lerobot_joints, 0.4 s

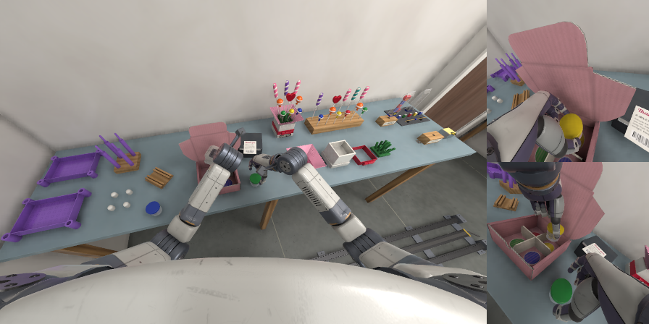R joints 18 22 -34 108 33 -71 14, 489 -53 68, -11 18 -98, 87 49 -1, 46, tips 15 5 124, 15 89 125, 6 44 74, -10 40 66, -21 40 59. L joints 17 1 -33 104 -28 -97 90, 552 91 100, 32 -20 -93, -52 -85 0, 31, tips 15 -14 124, 15 -74 125, 7 -45 62, -10 -43 56, -22 -42 51. Torso joints 766. Base. Head 0 54. Camera 123 0 668, 59 0 -81, 0 -100 0
{"right_j1.pos": 17.8, "right_j2.pos": 22.1, "right_j3.pos": -33.6, "right_j4.pos": 108.1, "right_j5.pos": 33.4, "right_j6.pos": -70.9, "right_j7.pos": 14.3, "right_grip.pos": 48, "right_thumb_x.pos": 15.2, "right_thumb_y.pos": 5.4, "right_thumb_z.pos": 124.2, "right_index_x.pos": 15.1, "right_index_y.pos": 88.7, "right_index_z.pos": 125.0, "right_middle_x.pos": 6.1, "right_middle_y.pos": 43.7, "right_middle_z.pos": 74.3, "right_ring_x.pos": -9.9, "right_ring_y.pos": 40.4, "right_ring_z.pos": 66.0, "right_little_x.pos": -21.5, "right_little_y.pos": 39.5, "right_little_z.pos": 59.1, "left_j1.pos": 16.9, "left_j2.pos": 0.7, "left_j3.pos": -32.6, "left_j4.pos": 103.9, "left_j5.pos": -28.2, "left_j6.pos": -97.0, "left_j7.pos": 90.0, "left_grip.pos": 32, "left_thumb_x.pos": 15.0, "left_thumb_y.pos": -13.9, "left_thumb_z.pos": 124.4, "left_index_x.pos": 14.6, "left_index_y.pos": -74.3, "left_index_z.pos": 125.1, "left_middle_x.pos": 6.5, "left_middle_y.pos": -45.3, "left_middle_z.pos": 62.5, "left_ring_x.pos": -9.9, "left_ring_y.pos": -43.3, "left_ring_z.pos": 55.7, "left_little_x.pos": -22.0, "left_little_y.pos": -42.1, "left_little_z.pos": 50.8, "t1.pos": 765.8, "forward.pos": 0.0, "left.pos": 0.0, "turn_left.pos": 0.0, "pan.pos": 0.1, "tilt.pos": 54.1}

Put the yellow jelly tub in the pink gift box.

{"right_j1.pos": 16.0, "right_j2.pos": 21.8, "right_j3.pos": -34.1, "right_j4.pos": 105.5, "right_j5.pos": 32.0, "right_j6.pos": -66.8, "right_j7.pos": 13.2, "right_grip.pos": 48, "right_thumb_x.pos": 15.1, "right_thumb_y.pos": 5.4, "right_thumb_z.pos": 124.2, "right_index_x.pos": 15.1, "right_index_y.pos": 88.8, "right_index_z.pos": 125.0, "right_middle_x.pos": 6.1, "right_middle_y.pos": 43.7, "right_middle_z.pos": 74.5, "right_ring_x.pos": -10.0, "right_ring_y.pos": 40.3, "right_ring_z.pos": 65.7, "right_little_x.pos": -21.6, "right_little_y.pos": 39.0, "right_little_z.pos": 59.7, "left_j1.pos": 16.3, "left_j2.pos": 4.2, "left_j3.pos": -36.2, "left_j4.pos": 98.4, "left_j5.pos": -25.8, "left_j6.pos": -91.9, "left_j7.pos": 97.3, "left_grip.pos": 16, "left_thumb_x.pos": 15.2, "left_thumb_y.pos": -25.9, "left_thumb_z.pos": 123.1, "left_index_x.pos": 15.9, "left_index_y.pos": -62.5, "left_index_z.pos": 123.1, "left_middle_x.pos": 6.5, "left_middle_y.pos": -44.5, "left_middle_z.pos": 63.0, "left_ring_x.pos": -10.0, "left_ring_y.pos": -43.6, "left_ring_z.pos": 55.5, "left_little_x.pos": -21.6, "left_little_y.pos": -42.1, "left_little_z.pos": 50.7, "t1.pos": 766.4, "forward.pos": 0.0, "left.pos": 0.0, "turn_left.pos": 0.0, "pan.pos": 0.2, "tilt.pos": 54.0}
